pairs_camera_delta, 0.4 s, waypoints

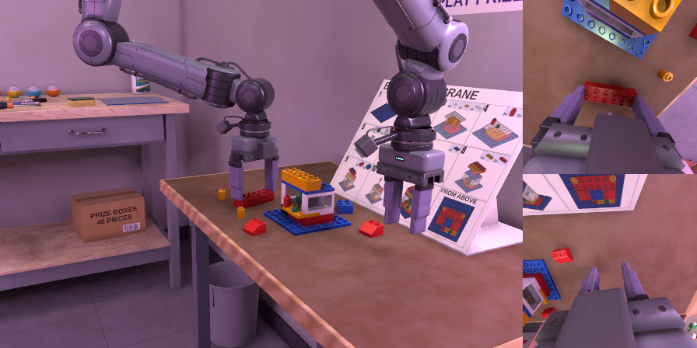R 236 77 786, -1 97 25, 55 21 -81, 43. L -16 35 1060, -1 97 25, -73 16 -66, 89. Base. Camera 332, 1 -97 -25

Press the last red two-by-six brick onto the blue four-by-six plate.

L: position x=+0 y=-9 z=-4 rotation rx=+0.0 ry=-1.0 rz=-0.2 grip=-11
